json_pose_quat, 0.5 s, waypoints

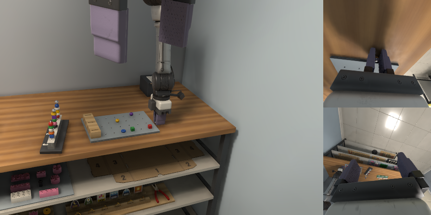R 632 -125 528, 0 0 -100, 0 -100 0, 94. L 188 512 16, 0 0 -100, 89 -47 0, 13. Base. Camera 855 -385 610, -54 73 -43, 78 62 8
{"right": {"position": [0.632, -0.125, 0.528], "rotation": [0.000, 1.000, 0.000, 0.000], "gripper": 0.094}, "left": {"position": [0.188, 0.512, 0.016], "rotation": [0.001, 0.856, 0.517, 0.002], "gripper": 0.013}, "base": [0.000, 0.000, 0.000]}

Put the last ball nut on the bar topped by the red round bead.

{"left": {"position": [0.186, 0.508, 0.038], "rotation": [0.001, 0.849, 0.528, -0.002], "gripper": 0.000}}
